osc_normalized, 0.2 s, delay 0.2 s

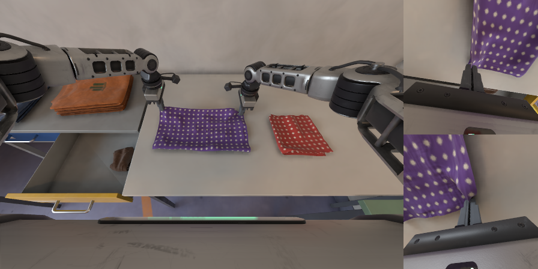R 558 -188 822, 0 0 -100, 100 -1 0, 2. L 543 178 872, 0 0 -100, -100 3 0, 2. Base. Head 0 57. Camera 110 0 1326, 54 0 -84, 0 -100 0

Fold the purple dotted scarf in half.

[-0.041, 0.000, 0.100, 0.000, 0.000, 0.000, 1.00, 0.000, 0.000, 0.000, 0.000, 0.000, 0.000, 0.94, 0.000, 0.000, 0.000, 0.000, 0.000]
